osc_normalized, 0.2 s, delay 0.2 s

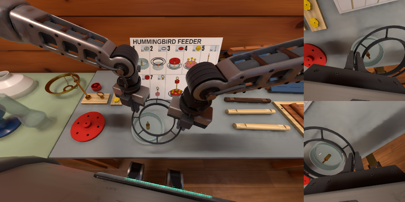R 287 -67 100, -1 -1 -100, -24 -97 1, 7. L 332 118 102, 0 0 -100, -24 -97 -1, 7. Base. Head 10 52. Camera 115 13 446, 61 10 -78, 17 -99 0

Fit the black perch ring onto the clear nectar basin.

[-0.004, 0.036, -0.096, 0.000, 0.000, 0.000, 1.00, -0.010, 0.030, -0.095, -0.001, 0.008, 0.007, 1.00, 0.000, 0.000, 0.000, 0.000, 0.000]
